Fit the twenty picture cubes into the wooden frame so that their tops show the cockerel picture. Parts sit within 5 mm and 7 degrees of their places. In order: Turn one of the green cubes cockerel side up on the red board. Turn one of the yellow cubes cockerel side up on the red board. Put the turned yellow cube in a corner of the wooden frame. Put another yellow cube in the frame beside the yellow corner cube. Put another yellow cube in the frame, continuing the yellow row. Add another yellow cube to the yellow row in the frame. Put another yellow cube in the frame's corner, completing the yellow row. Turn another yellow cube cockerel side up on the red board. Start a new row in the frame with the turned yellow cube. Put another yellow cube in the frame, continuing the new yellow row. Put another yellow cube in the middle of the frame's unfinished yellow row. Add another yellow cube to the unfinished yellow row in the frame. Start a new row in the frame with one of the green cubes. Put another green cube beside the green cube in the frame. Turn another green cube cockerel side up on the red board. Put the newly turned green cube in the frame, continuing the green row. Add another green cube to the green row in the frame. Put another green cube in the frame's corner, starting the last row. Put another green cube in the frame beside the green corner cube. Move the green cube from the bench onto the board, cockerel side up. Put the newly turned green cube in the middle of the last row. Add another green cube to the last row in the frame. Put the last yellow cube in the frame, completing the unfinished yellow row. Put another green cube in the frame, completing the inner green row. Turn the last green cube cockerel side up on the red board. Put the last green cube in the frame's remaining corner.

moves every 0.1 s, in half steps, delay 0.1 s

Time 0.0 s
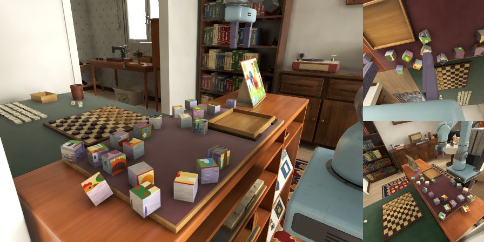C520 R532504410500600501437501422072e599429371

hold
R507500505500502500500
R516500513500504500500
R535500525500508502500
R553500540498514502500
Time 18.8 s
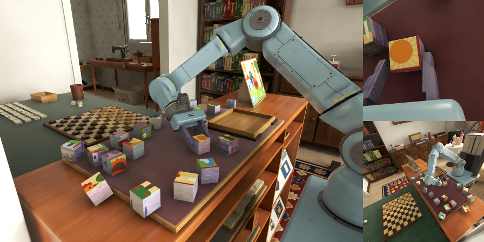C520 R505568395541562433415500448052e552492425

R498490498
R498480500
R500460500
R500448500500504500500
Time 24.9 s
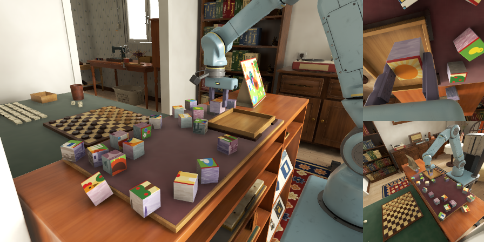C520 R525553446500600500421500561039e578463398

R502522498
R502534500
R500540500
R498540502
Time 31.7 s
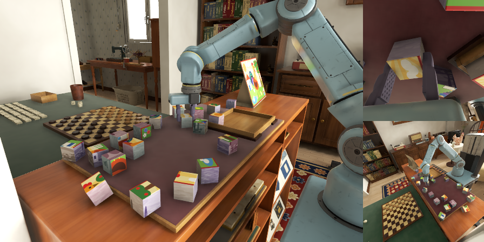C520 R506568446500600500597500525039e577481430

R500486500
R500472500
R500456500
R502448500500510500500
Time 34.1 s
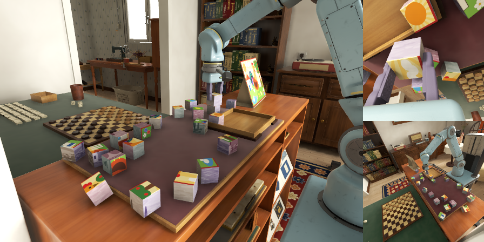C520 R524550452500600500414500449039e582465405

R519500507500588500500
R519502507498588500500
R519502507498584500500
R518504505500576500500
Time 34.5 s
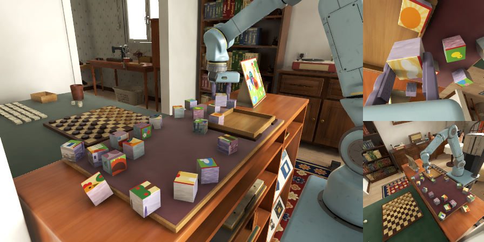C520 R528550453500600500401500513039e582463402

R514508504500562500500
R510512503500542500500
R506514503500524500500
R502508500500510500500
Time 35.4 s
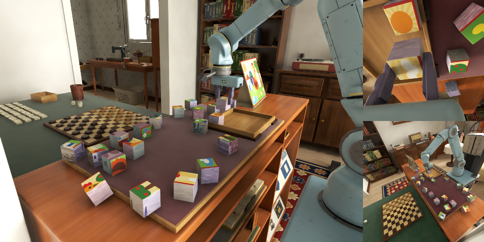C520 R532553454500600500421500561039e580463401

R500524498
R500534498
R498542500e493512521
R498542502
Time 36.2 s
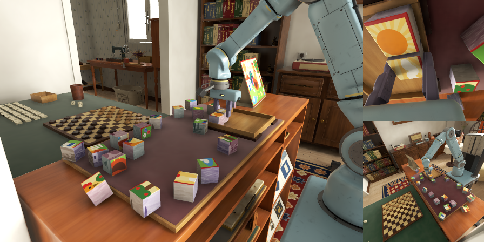C520 R531566454500600500421500561039e577467406

R498502500500500500507
hold
R500500500500500500500
hold
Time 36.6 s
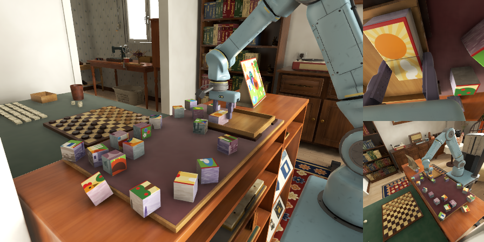C520 R531566454500600500421500561046e577467406

hold
hold
R500498502
R498496502
R498490502
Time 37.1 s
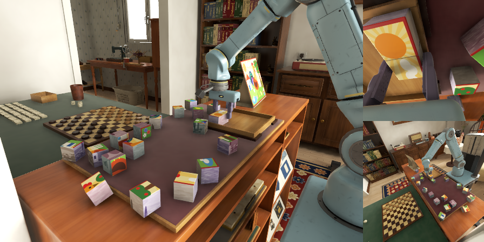C520 R530566454500600500421500561046e577467406

R500480500
R500464500
R499450494500498500500
R491450468500484500500
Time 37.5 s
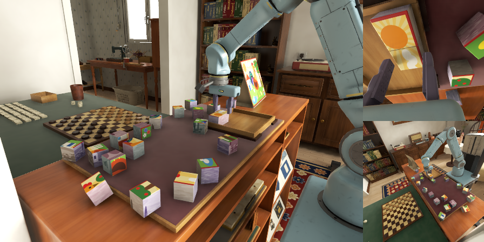C520 R530560454500600500421500561046e578466404

R481458437500466500500
R472472405500452500500
R467482384500442500503
R464486375500436500500
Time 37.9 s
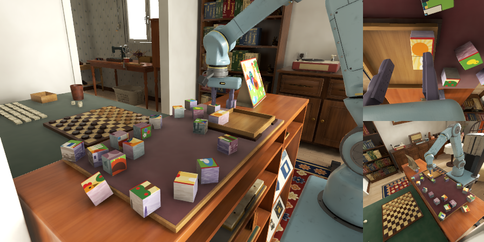C520 R525552438500600500407500537046e582461395

R464488375500436500500
R463488379500438500500
R464488377500438500500
R464494377500438500500
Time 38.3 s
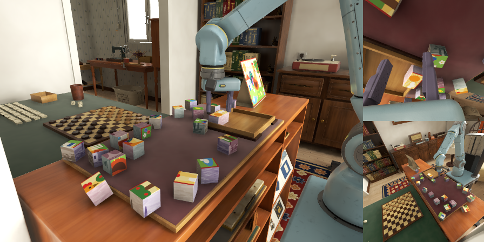C520 R517549410500600501401500489049e584458385

R463500379498438500500
R463508379498438500500
R465512380500438500503
R465514380500438500503
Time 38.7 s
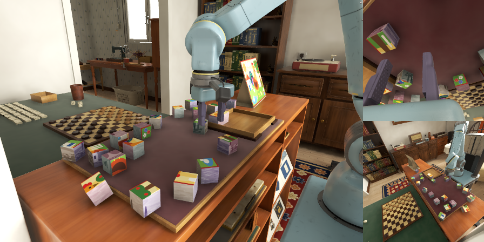C520 R509550384500600500417500444049e581458380

R463514379500438500500e454514499
R465516380500440500500
R466516388498444500500
R472520403498450500500
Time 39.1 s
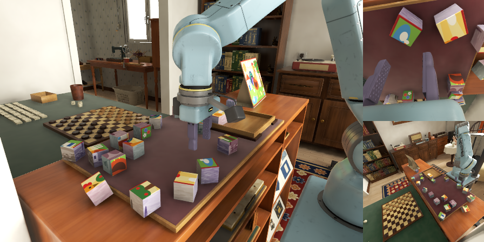C520 R502553357500600501451501413052e571461378

R478524430500464502500
R488520460500480502500
R494516483500490500500
R499508496
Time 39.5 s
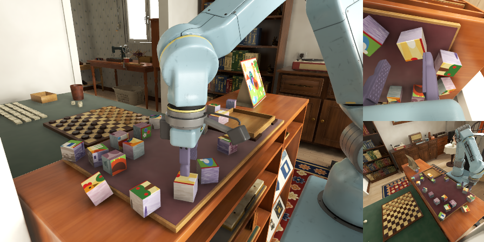C520 R498558344500600500473500404052e561465376

hold
hold
R500500500
R500502500
R498508500
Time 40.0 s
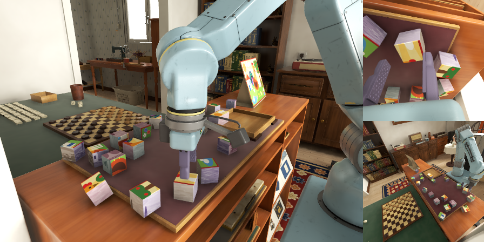C520 R498558343500600500474500404052e560466376

R496516501
R496530501
R496542499
R498538500
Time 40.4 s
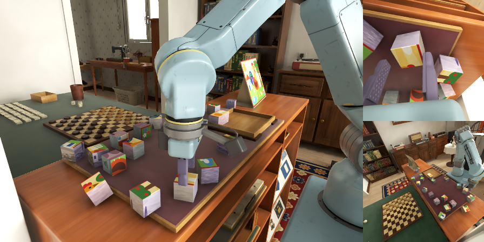C520 R497563344500600501474501404052e558467376

R500526500498500500480
R502512502
R501502504
hold
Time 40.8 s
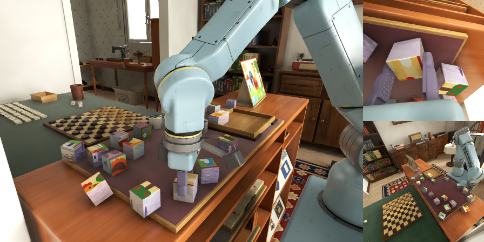C520 R497568344500600500474500403039e554469377

R500500502
hold
R500500500502500500490
hold
hold
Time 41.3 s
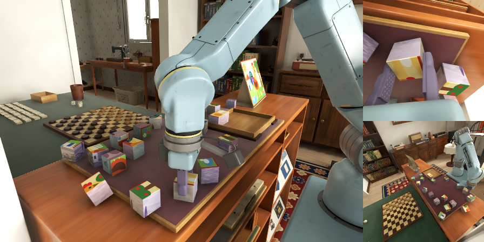C520 R497568344500600500474500403039e554469377

R500490500
R500476500
R500458500
R500444500
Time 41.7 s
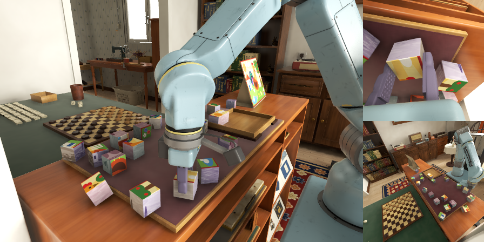C520 R497565344500600501474501403039e556468376

R500438500
R503442509498504500500
R517456549498524500500
R533472594500544500500
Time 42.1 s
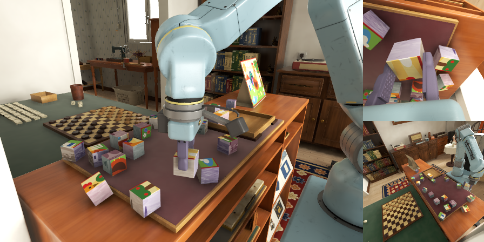C520 R497553345500600500473500404039e563464376

R543480622500558500500
R545484630500562500500
R545488630500562498500
R545488630500562498500
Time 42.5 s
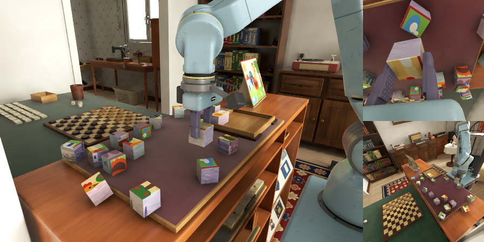C520 R505548369499600500437499422039e578459378

R542488624502560500500
R542490624502560500500
R541496619500558498500
R541500621500558498500
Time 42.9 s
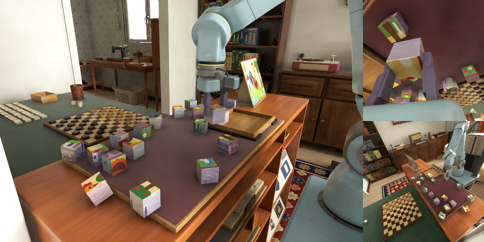C520 R515545397499600500409499459039e586457379

R541506619500556500500
R543512622500558500500
R543512622500558500500
R541512621502558500500e494512554
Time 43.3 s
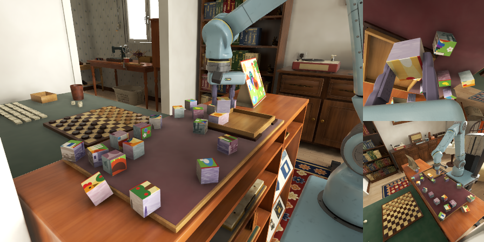C520 R525546423500600499400500502039e587458386

R541512619502556500500
R539514615500554500500
R534518598500548500500
R527520577500538498500
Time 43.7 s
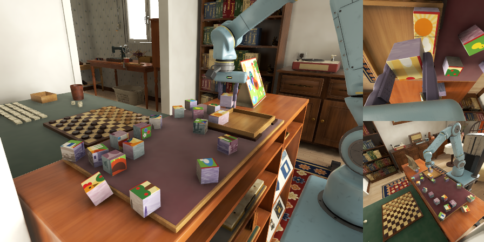C520 R534549450499600500410500544039e585461398

R517516547500522498500
R508514526500510500500
R503508509502504500500
hold
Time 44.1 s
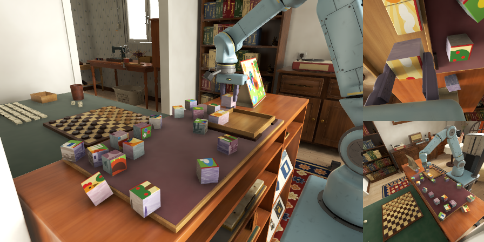C520 R538553462500600500421500561039e583464405

R500500498500500500500
hold
hold
R498504500498500502500
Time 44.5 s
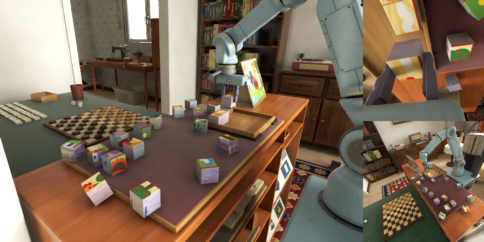C520 R538553462500600500421500561039e583464405

R498510500
R500524500498500502500
R500536498
R498542500
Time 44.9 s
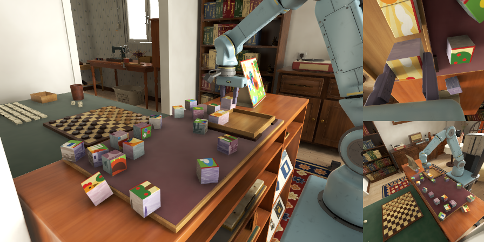C520 R538556462499600499421500561039e582465406

R496540499
R496532501
R496522501
R496512499
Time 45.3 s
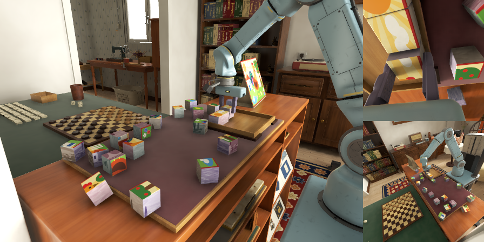C520 R537565462499600498421500561039e580467410

R496506497500500502510
R498502500500500502507
hold
R500500500
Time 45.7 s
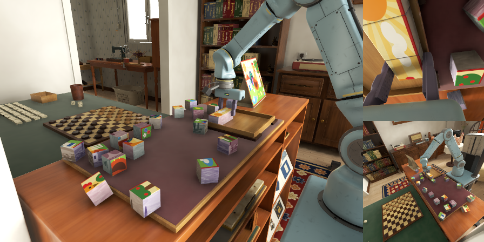C520 R537566462498600498421500561046e579468410

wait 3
R498496502
R498486502
R500476500
R500458498
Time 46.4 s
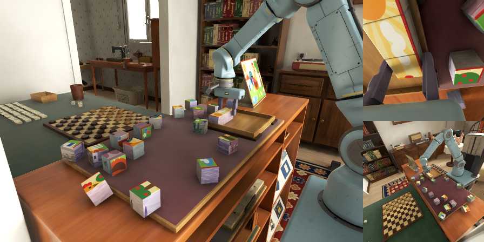C520 R536566462498600498421500561046e579467410

R500444500
R500448500
R500468500
R500484500
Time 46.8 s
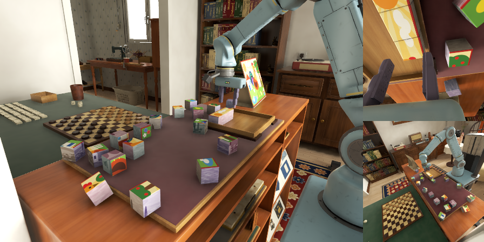C520 R537555462498600498421500561046e582465406

hold
hold
hold
B500501500
B500510500
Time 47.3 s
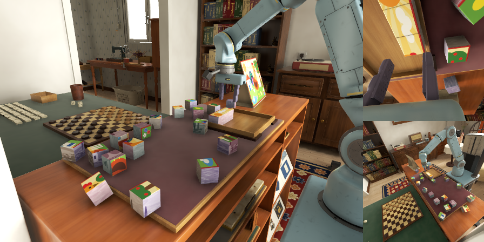C520 R537553462498600498421500561046e582464405

B500524500
B499537500
B499541501
B500534501
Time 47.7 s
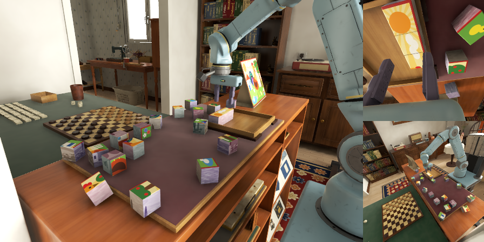C520 R531553454498600498421500561046e577464398

B500519500
R502500502
hold
hold
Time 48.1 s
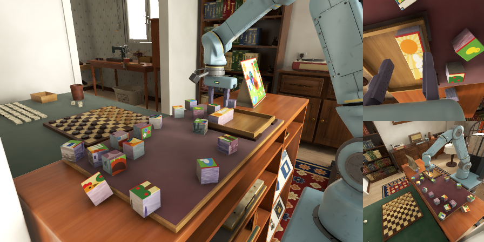C520 R525553447498600498421500561046e570464390

hold
hold
R498500498
R490498486500502498500
R478498472
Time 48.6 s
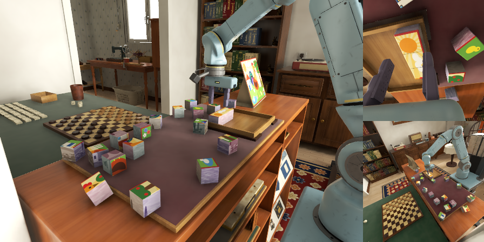C520 R525553447498600498421500561046e571464391

R459496447503504496500
R442494427505506493500
R428492412507508491500
R423492406507508493503
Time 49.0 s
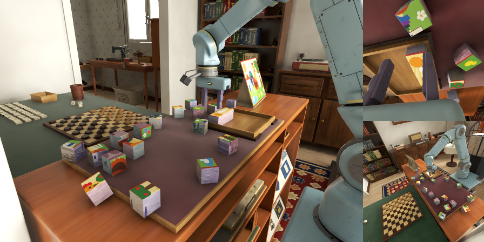C520 R518552438501600500423501563046e567463385

R420490399505508493500
R422490401505508493500
R420494401507508491500
R421496403507508491500
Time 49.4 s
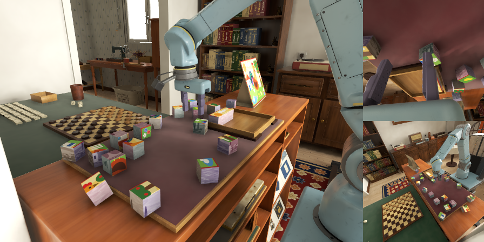C520 R499550415508600505427502569049e560463377

R421500403507508493500
R421506403507508493500
R422512401507508493500e435532476
R421516403507508493503
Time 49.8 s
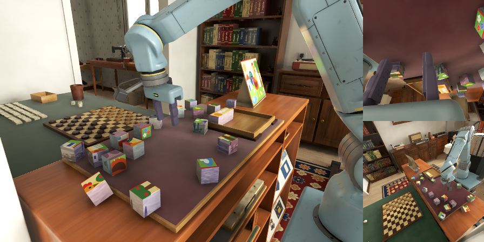C520 R481550393514598510432502573049e547468370

R421516403507508493500
R421518403507508493500
R423518404507506495500
R425520406507506495500
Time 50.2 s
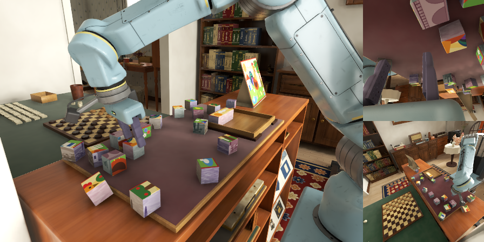C520 R464553372521597515437501578052e531477362

R437522422505506495500
R454526443505504497500
R473522466502502498500
R486518484
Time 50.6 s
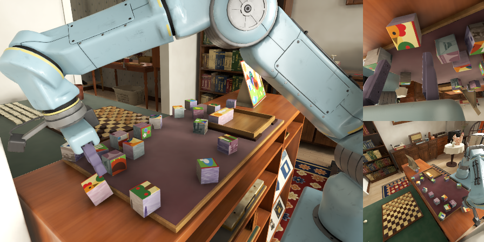C520 R451557356525595518441501580052e517491351

R486516488
R487510490503498492500
hold
hold
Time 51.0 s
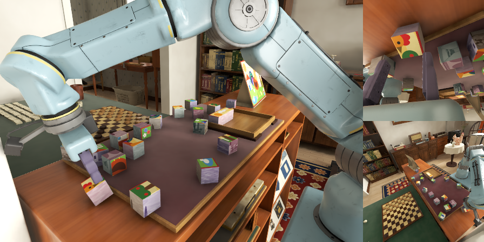C520 R450560354520597516442499582052e518490352

R491504495501496492500
R494502497496496499500
R498498500491498509500
R503492505485498516500
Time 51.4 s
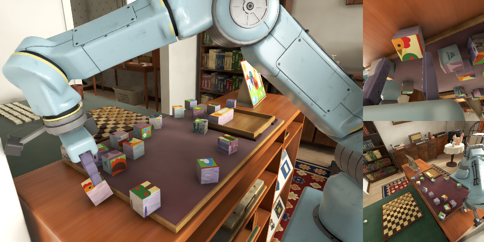C520 R450561353518597513442499581052e519489353

R509492509485500518500
R507496509490500513500
R504498503495500507500
hold
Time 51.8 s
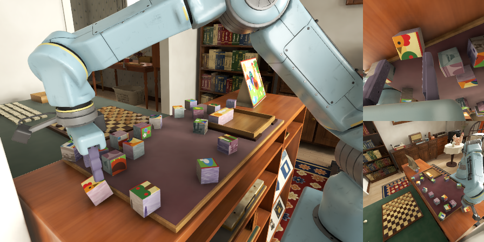C520 R450560354506600505441500581052e525483358

hold
hold
hold
R502508502e497502508
R502516502500500498500e495506509
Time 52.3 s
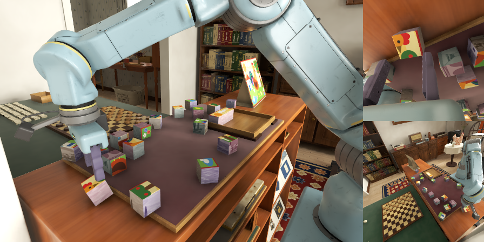C520 R451559354504600503441500581052e525482358

R502530502502498498500
R502538502502498498500
R502534502
R502524500500500498480
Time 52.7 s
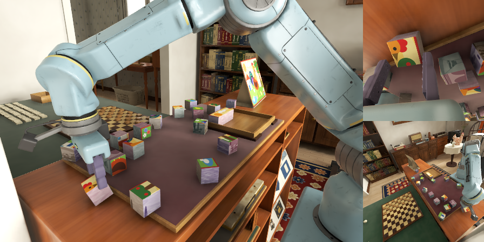C520 R451565355505600504441500581052e524484359

R502512498
R502504498
hold
hold
